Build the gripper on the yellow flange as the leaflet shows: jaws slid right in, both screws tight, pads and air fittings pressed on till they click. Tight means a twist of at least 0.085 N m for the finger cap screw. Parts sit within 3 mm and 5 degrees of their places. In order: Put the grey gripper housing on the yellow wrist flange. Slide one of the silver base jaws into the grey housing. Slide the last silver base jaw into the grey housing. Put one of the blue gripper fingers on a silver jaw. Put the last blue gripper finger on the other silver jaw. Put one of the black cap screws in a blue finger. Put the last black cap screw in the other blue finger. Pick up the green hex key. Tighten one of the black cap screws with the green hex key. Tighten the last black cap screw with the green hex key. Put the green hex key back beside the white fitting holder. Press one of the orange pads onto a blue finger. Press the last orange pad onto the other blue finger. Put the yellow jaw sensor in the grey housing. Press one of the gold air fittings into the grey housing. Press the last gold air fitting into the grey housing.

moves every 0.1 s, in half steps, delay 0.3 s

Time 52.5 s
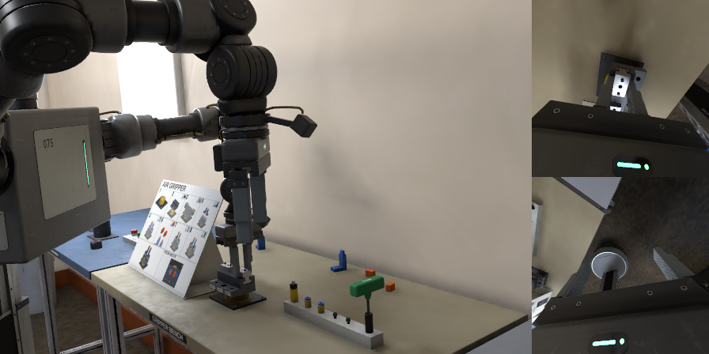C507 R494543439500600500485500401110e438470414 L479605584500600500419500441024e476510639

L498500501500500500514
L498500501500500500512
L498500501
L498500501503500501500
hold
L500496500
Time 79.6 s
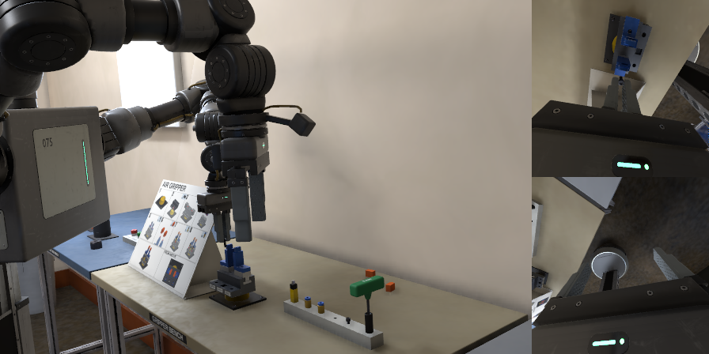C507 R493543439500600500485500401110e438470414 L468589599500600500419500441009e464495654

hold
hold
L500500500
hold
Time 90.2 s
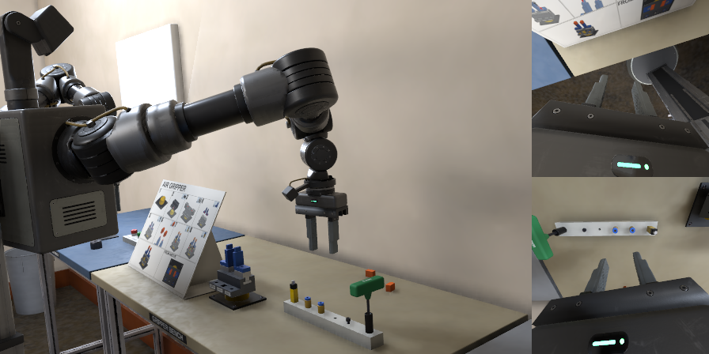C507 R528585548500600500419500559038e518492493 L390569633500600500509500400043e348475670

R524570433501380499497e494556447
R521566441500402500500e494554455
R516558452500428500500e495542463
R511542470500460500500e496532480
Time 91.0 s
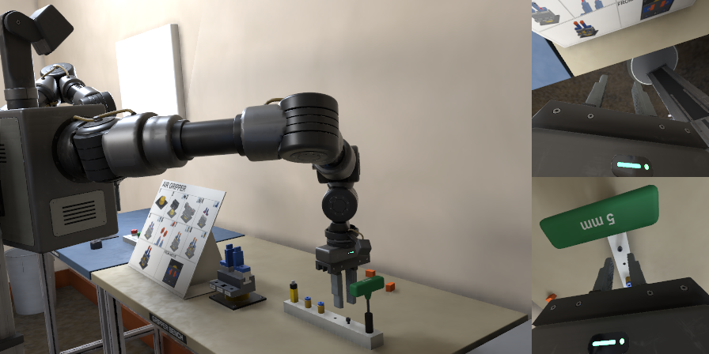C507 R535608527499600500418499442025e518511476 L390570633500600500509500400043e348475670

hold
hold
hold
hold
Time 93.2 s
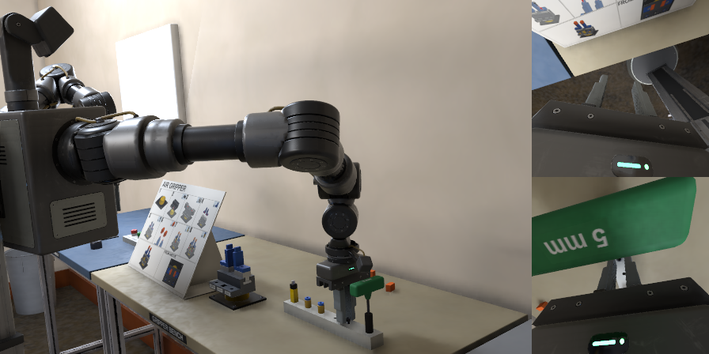C507 R535615526500600500419500441010e518514477 L390569633500600500509500400043e348475670

R500494500
R500486500
R500476500
R497464500500504500500
R487450512499522501500
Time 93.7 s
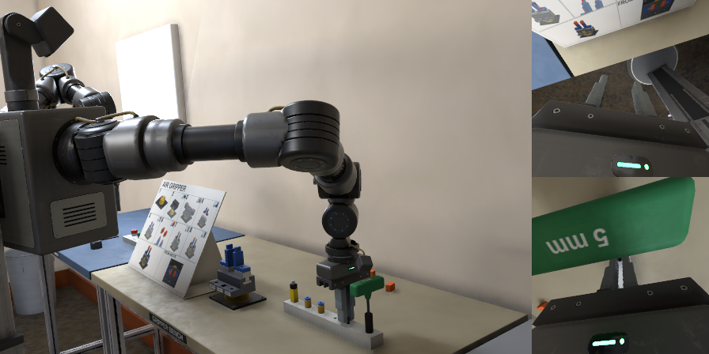C507 R535615526500600500419500441009e518514477 L390569633500600500509500400043e348475670

R470438527499546501500
R453438547499578501500
R437444559500604500500
R429454568500618500500
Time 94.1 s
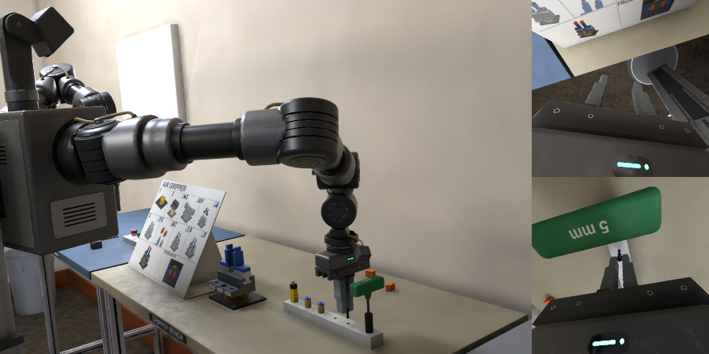C507 R535609527500600501416500445009e517512475 L390569633500600500509500400043e348475670

R426462571500622500500
R426468571499622501500e514472571
R428472570499622501500e512464577
R428474570500624500500e507454586
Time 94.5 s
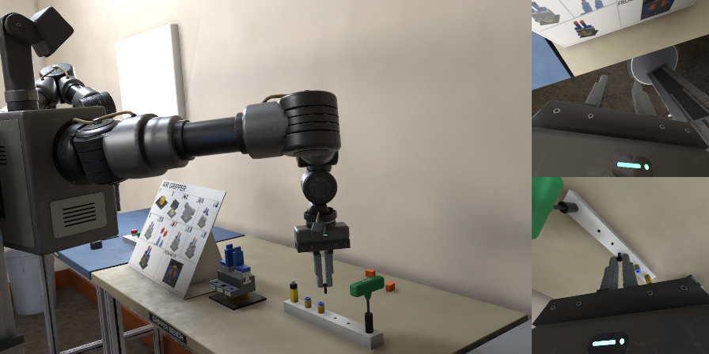C507 R524598537501600501400501502009e518509480 L390569633500600500509500400043e348475670

R426476571500624500500e501456592
R426476571501624501500e497462591
R426478571501624501500e495474590
R426482571501624501500e490482596
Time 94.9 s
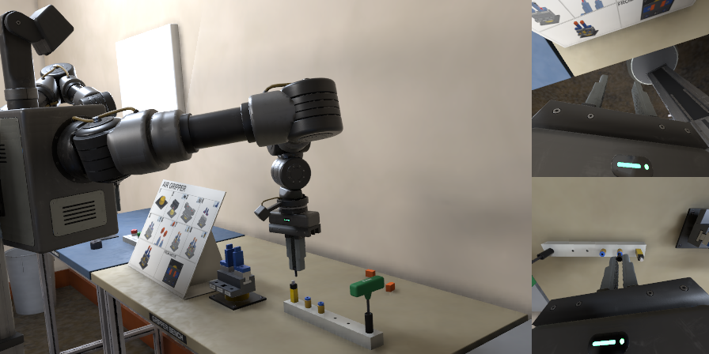C507 R510592550500600500432501573009e521503495 L390569633500600500509500400043e349475670

R427486574500624500500e485480604
R425494575500622500500e474470613
R427502577500616500500e471480611
R437516568501592501500e473498594
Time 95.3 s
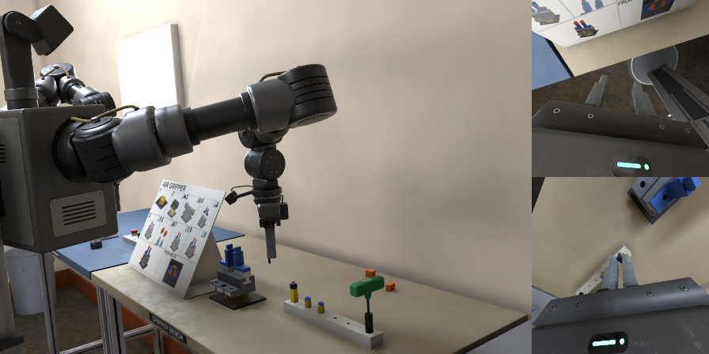C507 R496588564500600500505500600009e520497513 L390569633500600500509500400043e349475670

R454526552501564501500
R475530531501534501500
R490524518
R496518507
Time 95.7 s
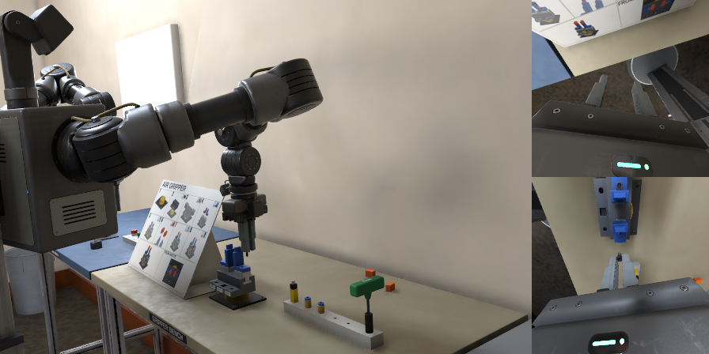C507 R483589578501600500571500571009e515494533 L390570633500600500509500400043e349475670

R498510506
hold
hold
hold
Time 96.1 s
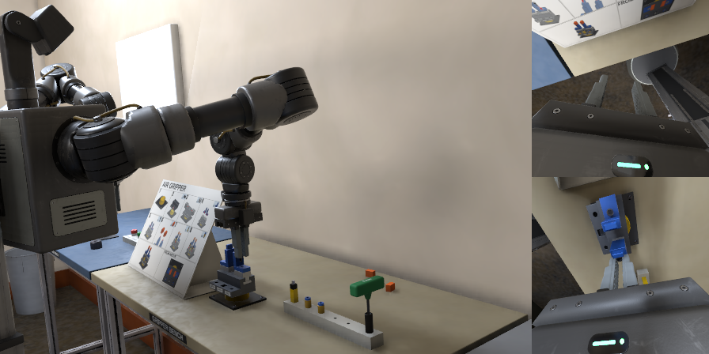C507 R480593582500600500580500559009e513497539 L390569633500600500509500400043e349475670

hold
hold
hold
R500500500
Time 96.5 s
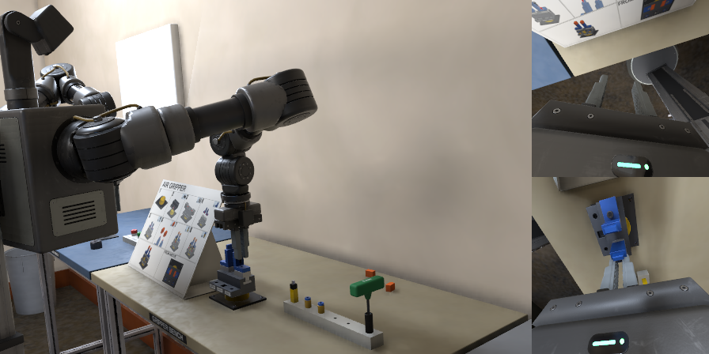C507 R479594583500600500580500560009e513498540 L390569633500600500509500400043e348475670

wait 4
R500500497
hold
hold
R500500500
hold
hold
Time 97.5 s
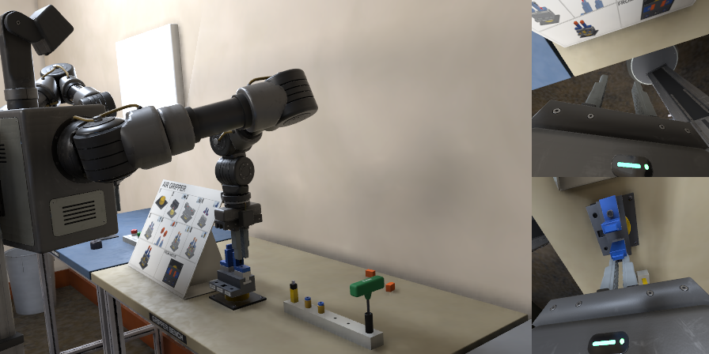C507 R479594583500600500580500560009e513498540 L390569633500600500509500400043e348475670

R500502500
R501506499500500497500
R504510498
R501510499
R501510499
R500510500
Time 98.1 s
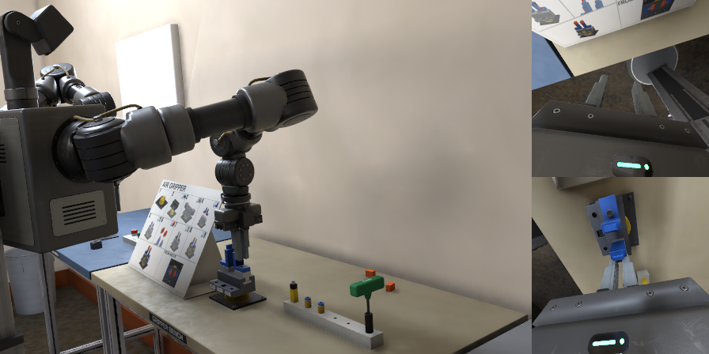C507 R480595582501600500580499560009e513498540 L390569633500600500509500400043e348475670

R500512500
R500512500
R500512500
R500512500
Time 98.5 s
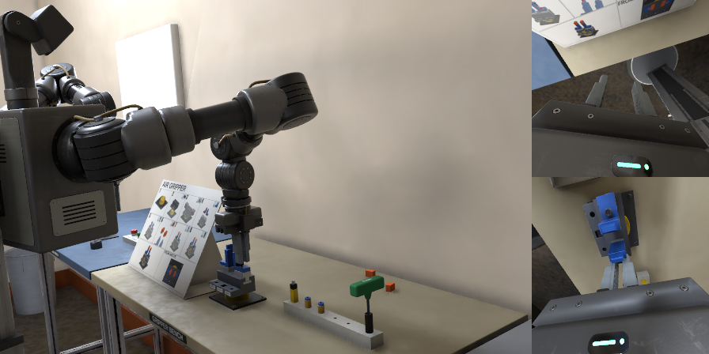C507 R480597582501600500580499560009e513500540 L390569633500600500509500400043e348475670

R500510500
R500500500
hold
hold
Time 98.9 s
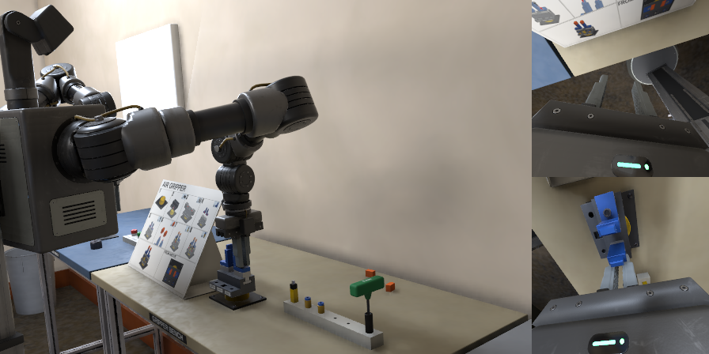C507 R480599582501600500580499560009e513502541 L390569633500600500509500400043e348475670

hold
hold
hold
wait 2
R500502500499502501515
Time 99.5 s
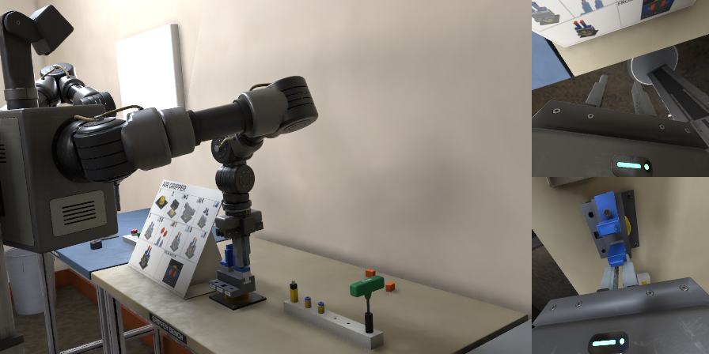C507 R480599582501600500580499560009e513502541 L390569633500600500509500400043e348475670

R500502500499502501510
hold
R500500500
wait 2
R500496500
